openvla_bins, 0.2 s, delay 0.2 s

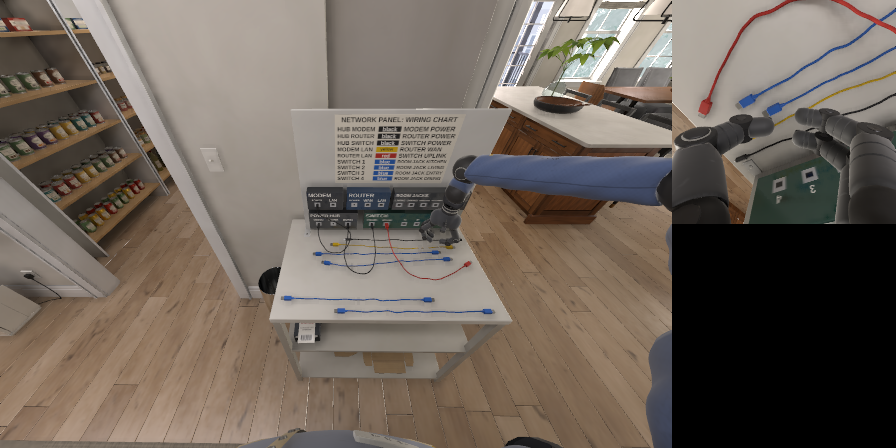R 437 73 981, 3 70 72, -86 -35 37, 22, tips 0 -23 158, 15 22 160, -15 22 160. Base. Head 0 42. Camera 811, 0 -74 -67

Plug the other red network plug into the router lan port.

163 137 122 128 147 142 38 128 128 128 128 128 128 128 128 128 128 128 128 128 128
